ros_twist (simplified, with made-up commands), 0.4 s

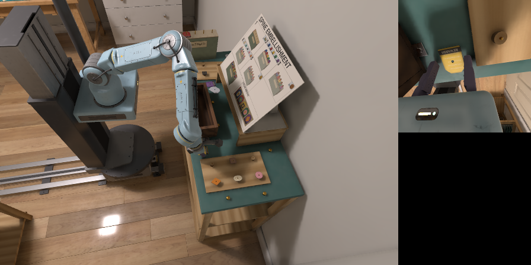R 502 -386 819, 34 3 -94, 8 -100 0, 52. Base. Camera 413 -837 1670, 8 55 -83, 99 -9 4

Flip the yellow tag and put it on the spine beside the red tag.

twist: {linear: {x: 0.003, y: 0.011, z: -0.011}, angular: {x: 0.00, y: 0.00, z: 0.00}}
gripper: {position: 0.052}
cmd_vel: {linear: {x: 0.000, y: 0.000}, angular: {z: 0.000}}
